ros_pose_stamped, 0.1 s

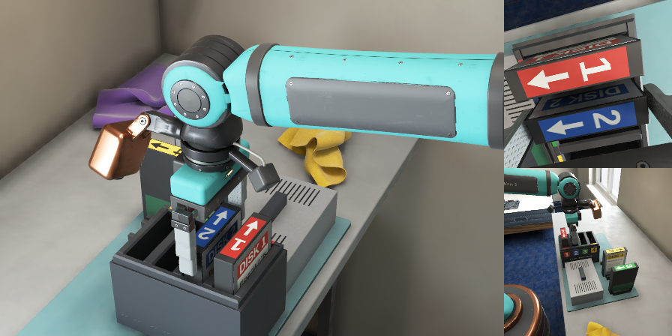R 542 -170 163, 0 0 -100, 39 92 0, 110. Camera 420 631 839, 7 -81 -58, -100 -9 0
pose: {position: {x: 0.5421, y: -0.1704, z: 0.1633}, orientation: {x: 0.198, y: 0.980, z: -0.002, w: 0.001}}
gripper: {position: 0.1100}

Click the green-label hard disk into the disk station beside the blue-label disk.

pose: {position: {x: 0.5420, y: -0.1711, z: 0.1829}, orientation: {x: 0.198, y: 0.980, z: -0.001, w: 0.000}}
